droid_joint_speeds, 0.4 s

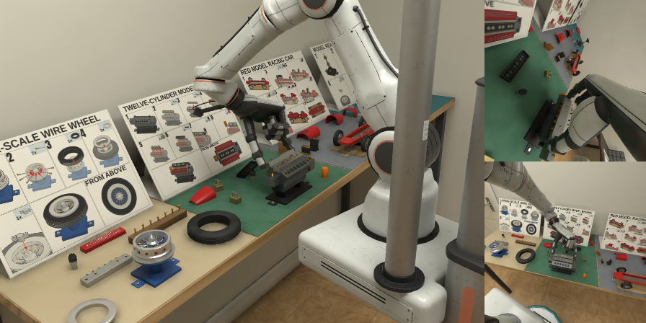R joints -13 25 103 -69 100 64, 506 -34 113, -48 -13 -87, 24 -97 1, 81, tips 21 -2 177, 21 137 178, 9 64 89, -15 61 79, -32 59 72. Torso joints 527. Base. Camera -509 821 641, 75 -54 -38, -60 -80 -5

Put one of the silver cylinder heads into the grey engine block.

[0.01, 0.00, 0.03, 0.01, -0.04, 0.03, 0.52, 0.000, 0.000, 0.000, 0.000, 0.000, 0.000, 0.000, 0.000, 0.000, 0.000, 0.000, 0.000, 0.000, 0.000, 0.000, 0.000, 0.000, 0.000, 0.000]
